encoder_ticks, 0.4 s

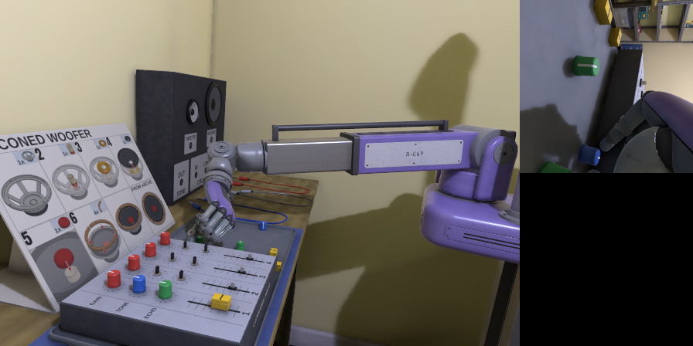R joints -34 85 190 57 -80 -152, 548 540 31, 26 69 -67, -94 33 -2, 9, tips 15 27 122, 15 66 123, 6 36 87, -8 31 78, -18 32 70. Torso joints 561. Camera 172 1071 332, 42 -88 -22, -89 -44 7
1662,3014,190,2700,1136,319,9,15,27,122,15,66,123,6,36,87,-8,31,78,-18,32,70,561

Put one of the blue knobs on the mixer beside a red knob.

1662,3003,190,2701,1142,310,0,14,36,122,16,60,122,6,37,86,-9,31,78,-18,32,71,561
